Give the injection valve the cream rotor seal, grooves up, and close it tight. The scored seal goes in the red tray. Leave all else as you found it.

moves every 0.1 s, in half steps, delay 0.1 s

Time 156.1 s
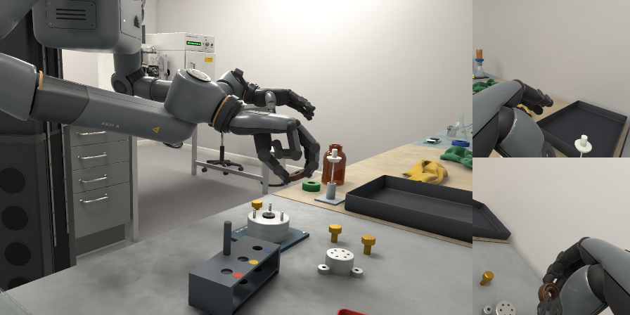C512 R529543411548587489585451481021t516529623i525566624m506567624r487542557e405501384 L542532532546563438411533468096t517513622i529394623m506393625r482393621e414515583

R529500396499518498500
R532498396504520510500e534476466
R532498396507520518500e548458448
R530496394510520523500
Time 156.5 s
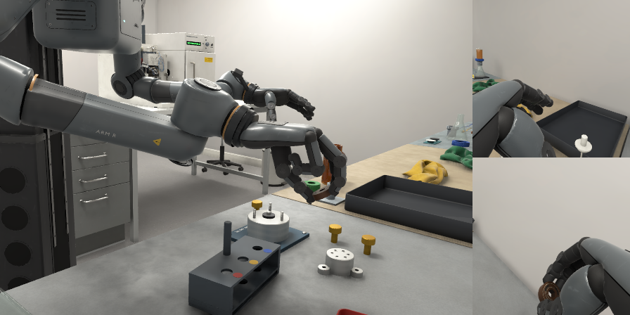C512 R535543388547586482581450470021t516529623i525566624m506567624r487542557e407500382 L542532532546563438411533468096t517513622i529394623m506393625r482393621e414515583

R530498394511520525500
R532504396512520526500
R530514400514520528500
R524542421516516528500e568470481
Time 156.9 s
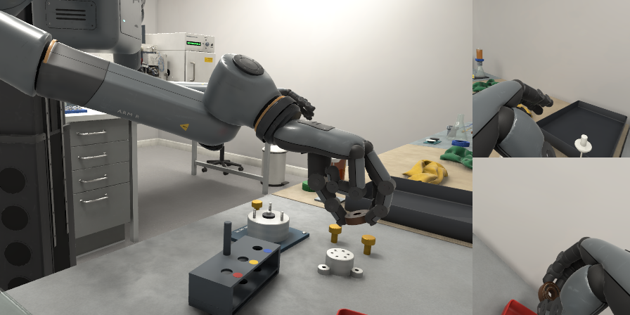C512 R542544365528595485583468454021t516529623i525566624m506567624r487542557e420490372 L542532532546563438411533468096t517513622i529394623m506393625r482393621e413515583

R517568446516512528500e564490495
R509576471514506522500e553510507
R503572492512502516500e540518513
R500560500508500512500
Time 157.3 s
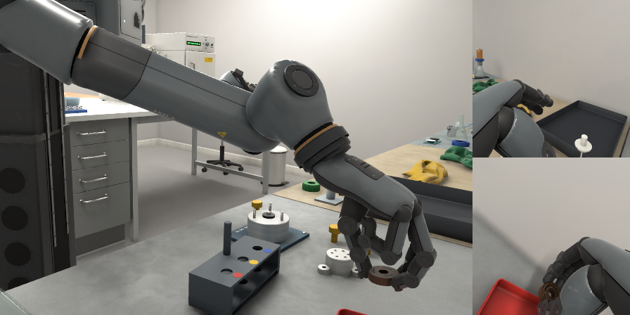C512 R545557352508600495582491444021t516529623i525566624m506567624r487542557e434487370 L542532532546563438411533468096t517513622i529394623m506393625r482393621e413515583

R501542502505500509500
R501522502
hold
R497500500500500500500
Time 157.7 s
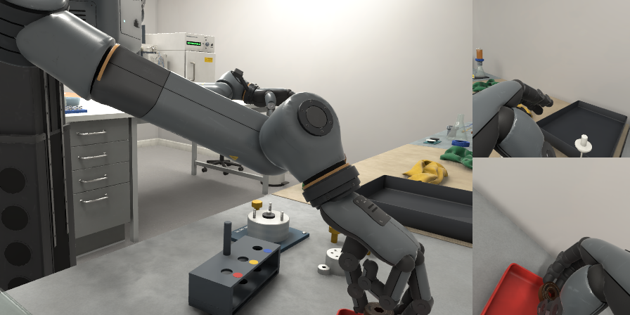C512 R545567352501600500583499444021t516529623i525566624m506567624r487542557e439490373 L542532532546563438411533468096t517513622i529394623m506393625r482393621e413515583

R498500501
R500504500
R497522500
R494542500t510549470r500501499
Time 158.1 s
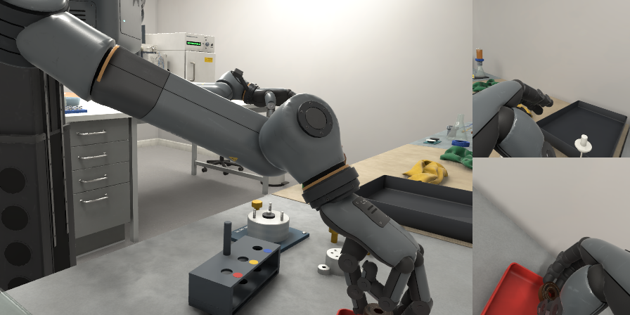C512 R545567352501600500583499444021t516529623i525566624m506567624r487542557e439491373 L542532532546563438411533468096t517513622i529394623m506393625r482393621e414515583

R496550501
R498548501
R500540500
R500530500
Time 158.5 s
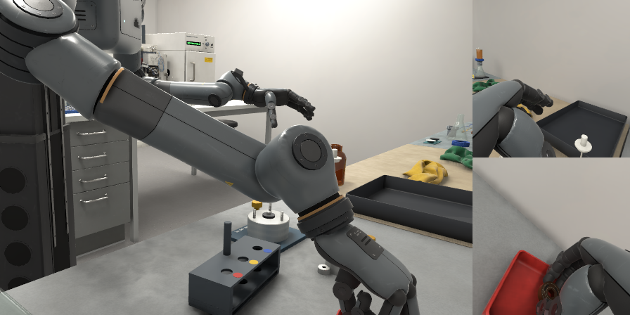C512 R544577352501600500583500444021t519529623i525567624m506566624r486543556e440496376 L542532532546563438411533468096t517513622i529394623m506393625r482393621e414515583

R498518501
hold
hold
R500498500500498500500t505540480i498479492m500481491
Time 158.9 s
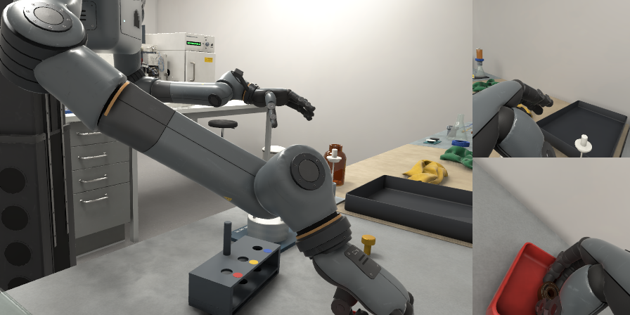C512 R544581352501600500583499444021t519529623i525567624m506566623r486543556e442498378 L542532532546563438411533468096t517513622i529394623m506393625r482393621e413515583

Rt501515496i499492498m500493498
R500500500500498500500t500499500i500501500m500501500
R500500500500498500500t500499500i500501500
Rt500499500i500502500m500502500
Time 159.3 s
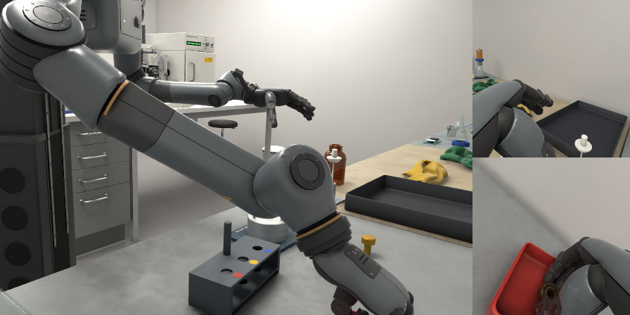C512 R544581352501600500583499445023t519527623i525567624m506567624r486543556e441498378 L542532532546563438411533468096t517513622i529394623m506393625r482393621e413515583

R500494500500502500500t500499500i500502500m500502500
R500470500497504497500t500495500i500504500m500504500r500499502
R500442500495504494500t499494500i500505500m500505500r500499505
R497416500495504491500t498496500i500503500m500503500r500499505e468464469
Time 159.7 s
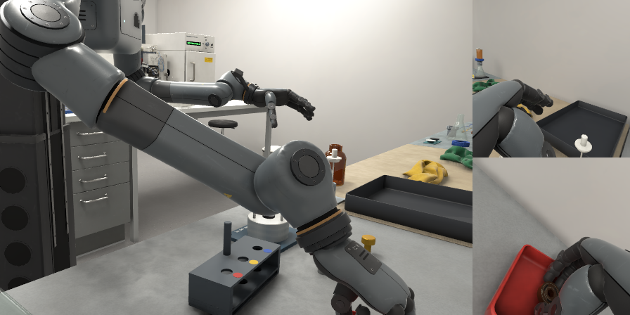C512 R544579352501600499583498444029t519525623i526571624m506570624r486543557e440497377 L542532532546563438411533468096t517513622i529394623m506393625r482393621e413515583

R497402503495504491500t498499500i500500501m500500501r500499505
R494398502492504491500t499501500i500498500r500499505
R487400503491504489500r500499505
R463414506490508485500m500499500
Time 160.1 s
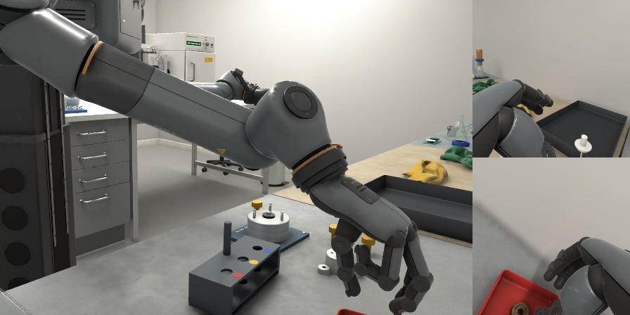C512 R544558353508599494581490442035t517521623i526573625m506572625r487541563e433489371 L542532532546563438411533468096t517513622i529394623m506393625r482393621e413515583

R434434509487512482500
R410462512484512482500
R399486511484514482500e393508523
R394500512486514483500e395512535
